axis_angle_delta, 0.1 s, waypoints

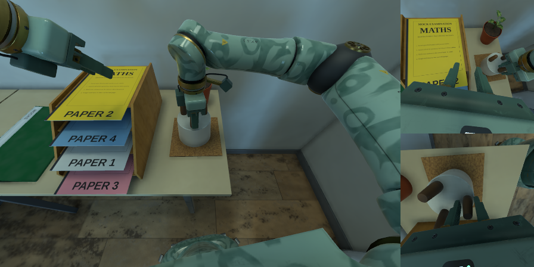R 505 -42 133, -1 1 -100, -100 -2 1, 31. L 533 163 302, 57 -28 -77, -47 -88 -2, 37. Base. Head -10 53. Camera 209 -12 454, 60 -10 -80, -17 -99 0

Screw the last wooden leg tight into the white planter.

right position: 0.1 0.0 0.3; rotation: -0.01 -0.03 1.00 14.0
left position: 0.0 0.0 0.0; gripper: 3.8
base: 0.0 0.0 0.0
head: 0.0 -0.6
